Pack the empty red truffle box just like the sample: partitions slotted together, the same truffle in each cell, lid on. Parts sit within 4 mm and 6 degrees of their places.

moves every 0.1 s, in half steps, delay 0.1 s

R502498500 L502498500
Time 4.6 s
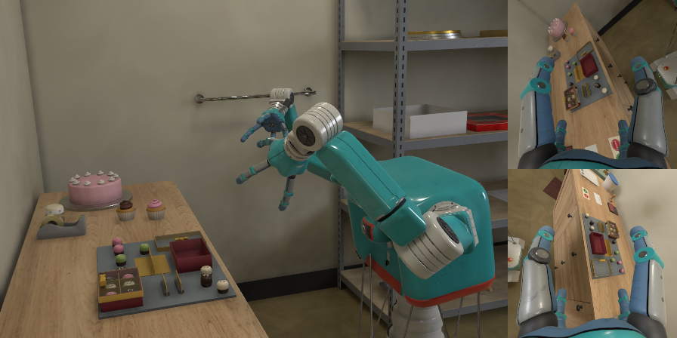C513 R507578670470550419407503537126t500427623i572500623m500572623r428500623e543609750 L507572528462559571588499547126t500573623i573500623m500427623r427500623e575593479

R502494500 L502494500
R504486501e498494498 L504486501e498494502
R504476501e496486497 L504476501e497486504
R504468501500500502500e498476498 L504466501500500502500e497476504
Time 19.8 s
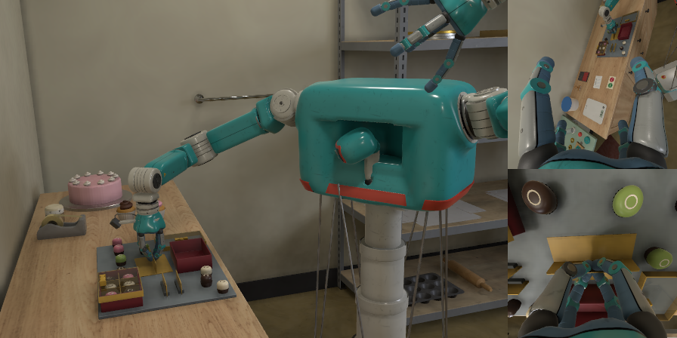C513 R426640596500600500548500588000t500494624i508500623m500507623r492500623e455581662 L560508468425559531538499593126t500573623i573500623m500427623r427500623e639531479

R506438502500500498500
R516428505498500494500
R549440511497500490500e502484526
R581460517497500488500
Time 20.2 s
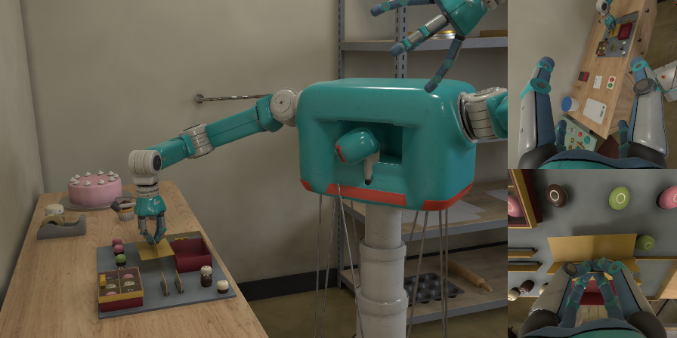C513 R431627597504600499548499588000t500494624i508500623m500507623r492500623e454576665 L560508468425559531538499593126t500573623i573500623m500427623r427500623e639531479

R594482520497500488500
R589498518497500488500
R563512512497500490500
R537518508500500494500
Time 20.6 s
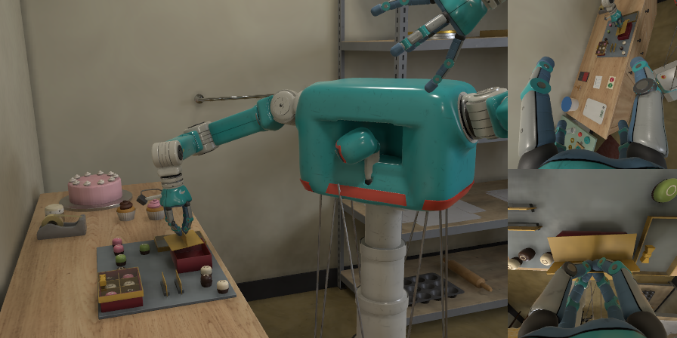C513 R449626600512599497548497588000t500494624i508500623m500507623r492500623e457576673 L560508468425559531538499593126t500573623i573500623m500427623r427500623e639531479

R514512503
R504504500500500498500
hold
hold
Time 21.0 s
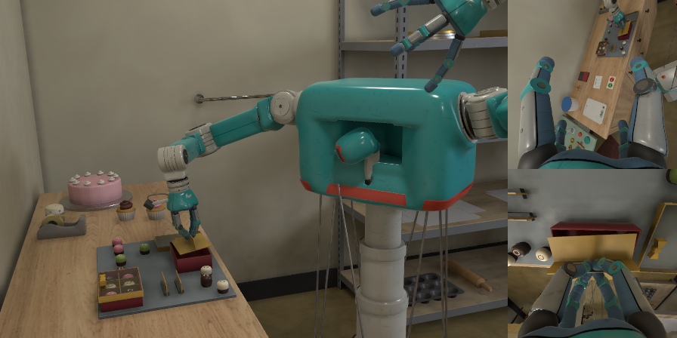C513 R451629600514599497548496588000t500494624i508500623m500507623r492500623e457578673 L560508468425559531538499593126t500573623i573500623m500427623r427500623e639531479

R500496502
hold
hold
hold
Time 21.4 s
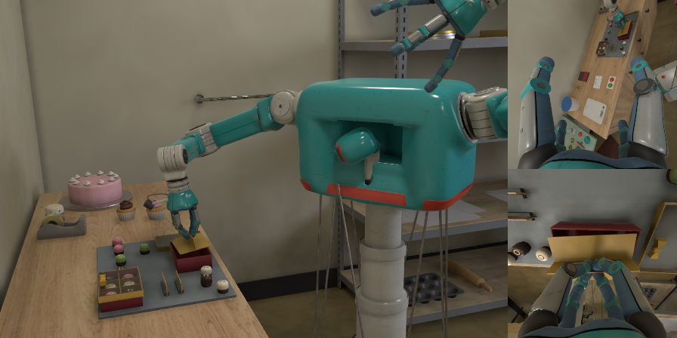C513 R451628601514599497548496588000t500494624i508500623m500507623r492500623e457577673 L560508468425559531538499593126t500573623i573500623m500427623r427500623e639531479

R500498502500504502500
R498498502498508502500
R498500502498508502500
R500504502
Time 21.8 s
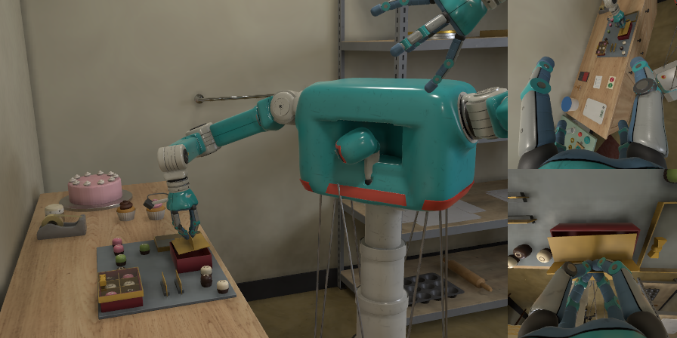C513 R451629601512599496552498586000t500494624i508500623m500507623r492500623e458577674 L560508468425559531538499593126t500573623i573500623m500427623r427500623e639531479

R500506502
R498506502
R498504502
R498506502
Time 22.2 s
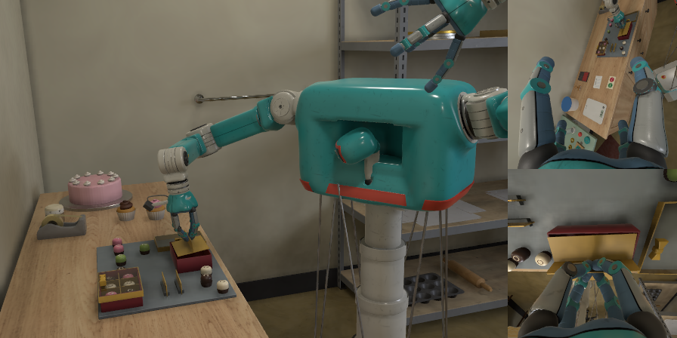C513 R450630601512599496552498586000t500494624i508500623m500507623r492500623e458578674 L560508468425559531538499593126t500573623i573500623m500427623r427500623e639531479

R498508502
R500508502
R502508502500500502500
R504508500501500508500
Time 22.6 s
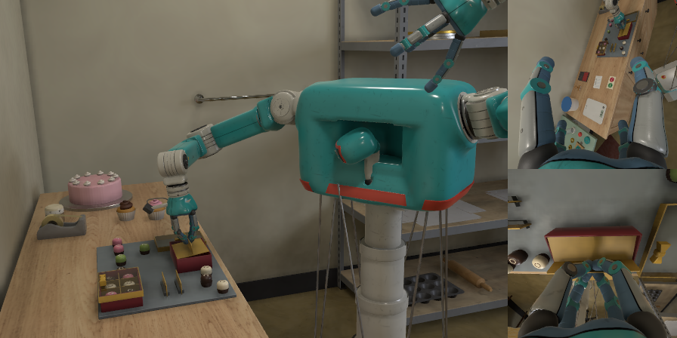C513 R450633601511599496552498586000t500494624i508500623m500507623r492500623e458579674 L560508468425559531538499593126t500573623i573500623m500427623r427500623e639531479

R504508500503500510500
R506508500503500510500i487499493r512499493
R504508500503500510500
R504508500503500508500
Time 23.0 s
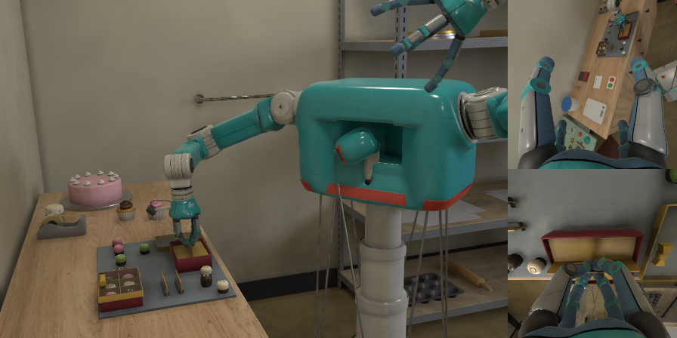C513 R451635601504600498552500585000t500494624i507500623m500507623r492500623e459580674 L560508468425559531538499593126t500573623i573500623m500427623r427500623e639531479

R504506500500500506500
R504508500500500506500i488499492r513499493
R502508502i488499492r513499493
R502508500500500502500i488499492r512499493
